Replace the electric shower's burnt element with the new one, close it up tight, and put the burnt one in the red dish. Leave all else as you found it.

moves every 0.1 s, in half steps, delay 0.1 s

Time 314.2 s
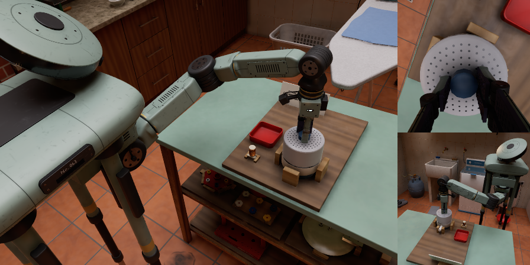C541 R563670439500600500501500600034e490636483

R500500500500386500500
R500500500500384500500
R500500500500384500500
R500500500500388500500
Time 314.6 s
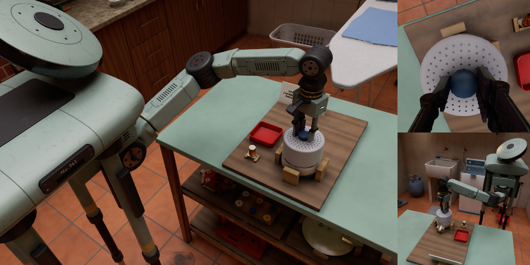C541 R563670439500600500428500569034e488633483

R500500500500386500500
R500500500500384500500
R500500500500384500500
R500500500500384500500
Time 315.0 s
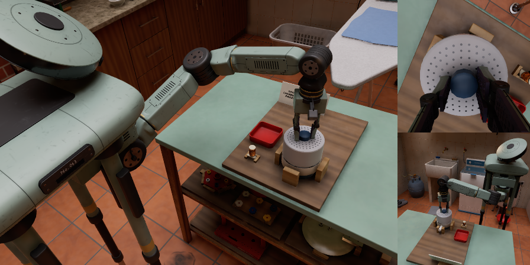C541 R563670439500600500400500504034e487630482

R500500500500386500500
R500500500500386500500e498494499
R500500500500386500500
R500500500500388500500e500500500
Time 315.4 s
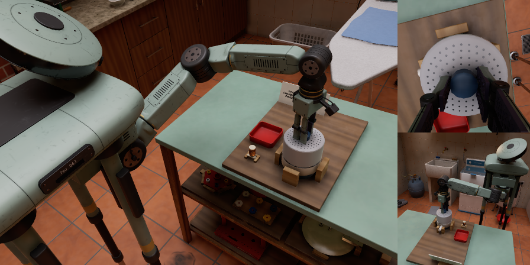C541 R563670439500600500437500422034e486626482

R500500500500386500500e503502499
R500500500500384500500
R500500500500384500500e502502501
R500500500500388500500
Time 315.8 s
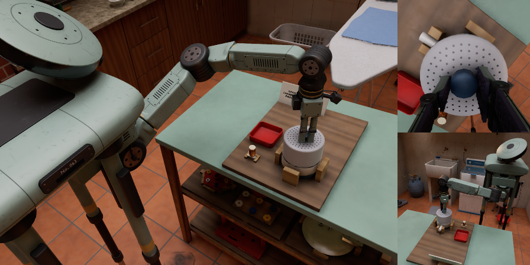C541 R563670439500600500514500401034e486626482

R500500500500386500500e501498498
R500500500500384500500e502504501
R500500500500386500500
R500500500500384500500e500502500
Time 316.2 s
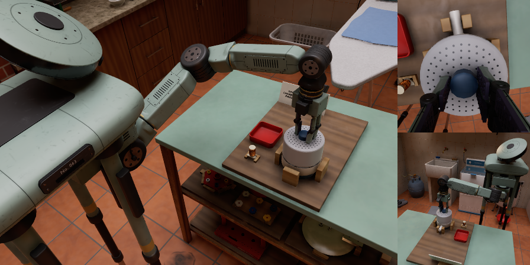C541 R563670439500600500576500435034e486626482

R500500500500384500500e502504501
R500500500500388500500
R500500500500394500500e502502501
R500496500500432500500
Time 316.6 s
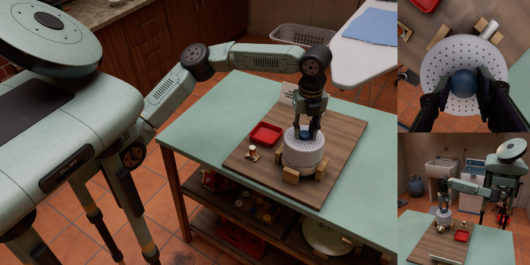C541 R563670439500600500598500521034e486626481

R500494500
R500494500500496500500
hold
hold
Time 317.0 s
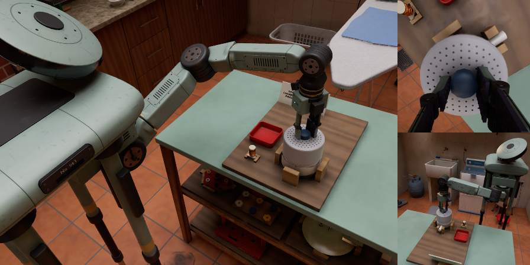C541 R563669439500600500595500532034e486626481

hold
R501478498
R498454499500502500500
R491426504500506500500
R479414516500510500500e487472491
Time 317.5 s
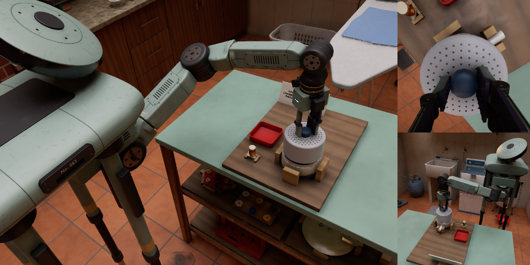C541 R563665439500600500595500531034e486624480

R457420532500514500500
R437442547500514500500
R421474559500514500500
R412500564499514502500
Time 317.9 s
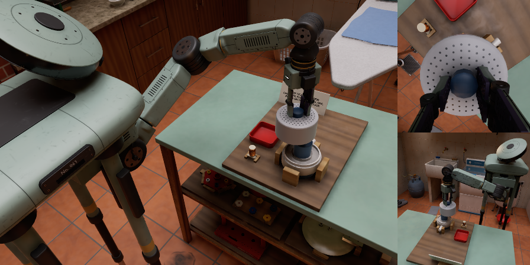C541 R555649445501600500597499523034e479618483

R410522564499514502500
R412534564501514503500e415526572
R413544562501514503500e420536567
R416552561499514502500
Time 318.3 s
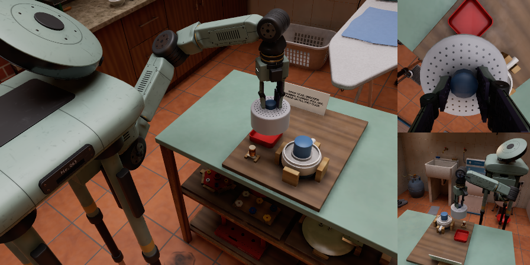C541 R537652458501600500599499513034e461620498

R416558561499514502500
R420560558499514502500
R422566557499514502500
R427570553499514502500
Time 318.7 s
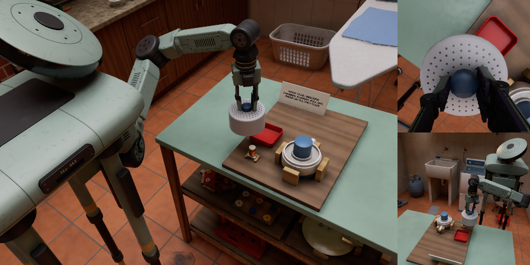C541 R520663471501600500600499503034e443629510

R430572550501514503500e409532522
R435572546501516503500e412528514
R445570538500514500500e429538512
R462566528500514500500e450542511
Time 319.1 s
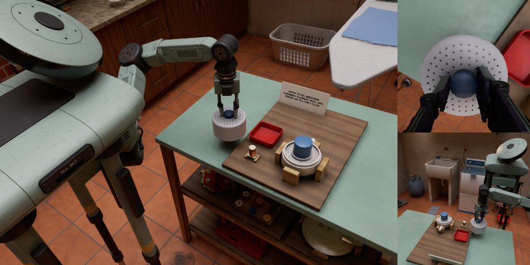C541 R504680483500600500600500490034e421640517

R479560516500510500500e471536508
R490550506500508500500
R497538501
R500524500
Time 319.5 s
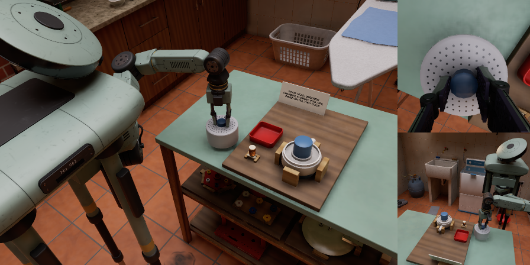C541 R500692486500600500599500483034e417646519

R500510500
R500504500
hold
hold
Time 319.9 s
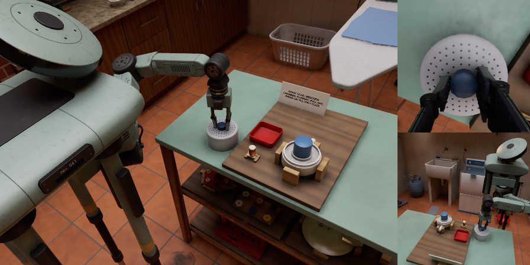C541 R500694486500600500599500483034e417647519

R500502500500500500510
hold
hold
hold
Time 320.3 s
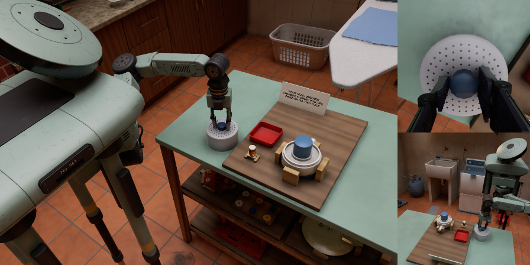C541 R500694486500600500599500483044e417647519

hold
hold
R500488500500500500528
R500468500
R507444495500504500500
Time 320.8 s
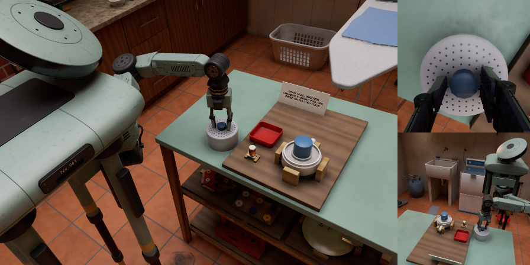C541 R500693486500600500599500483045e417645518

R521426484500510500500
R545426469500514500500
R568438453500516500500e589462487
R584454439500518500500e607468482
